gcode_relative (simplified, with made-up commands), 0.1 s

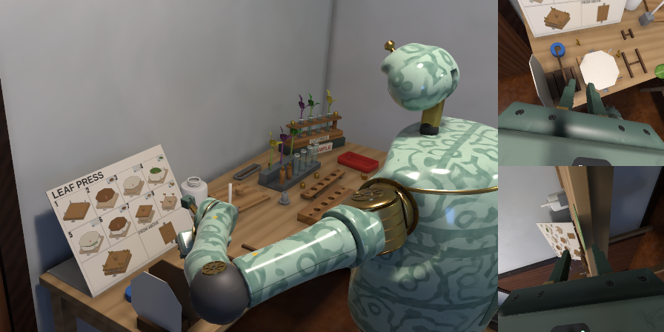R 350 -237 835, 93 34 -15, -15 -2 -99, 40. L 463 242 1023, 52 -30 -80, -49 -87 1, 22. Base. Camera -243 1082 1759, 51 -75 -42, -82 -57 4

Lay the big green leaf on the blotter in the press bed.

T1 G91 G1 X7.9 Y3.6 Z-1.9 A-0.3 B-0.8 C0.5 S40.0
